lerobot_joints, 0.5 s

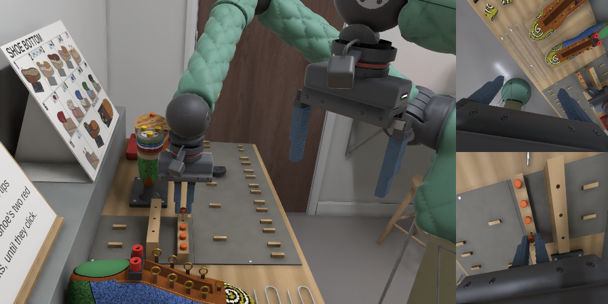R joints -31 127 17 111 -65 62 -18, 688 -475 56, 0 0 -100, 75 -66 0, 13. L joints 115 14 -91 82 -67 98 -110, 770 -116 318, 0 0 -100, 0 -100 0, 110. Torso joints 529. Camera 1215 81 524, -70 -59 -40, -67 73 10
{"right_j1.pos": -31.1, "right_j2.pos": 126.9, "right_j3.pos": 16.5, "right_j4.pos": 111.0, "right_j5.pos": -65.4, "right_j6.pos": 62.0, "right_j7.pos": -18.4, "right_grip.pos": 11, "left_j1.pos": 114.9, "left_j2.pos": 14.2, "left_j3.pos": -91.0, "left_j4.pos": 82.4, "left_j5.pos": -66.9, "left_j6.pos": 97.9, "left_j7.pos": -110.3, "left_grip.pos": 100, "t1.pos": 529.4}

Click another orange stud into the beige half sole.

{"right_j1.pos": -17.8, "right_j2.pos": 123.0, "right_j3.pos": 13.2, "right_j4.pos": 111.8, "right_j5.pos": -62.9, "right_j6.pos": 72.3, "right_j7.pos": -22.1, "right_grip.pos": 0, "left_j1.pos": 114.9, "left_j2.pos": 14.1, "left_j3.pos": -91.0, "left_j4.pos": 82.3, "left_j5.pos": -67.0, "left_j6.pos": 97.9, "left_j7.pos": -110.3, "left_grip.pos": 100, "t1.pos": 529.3}
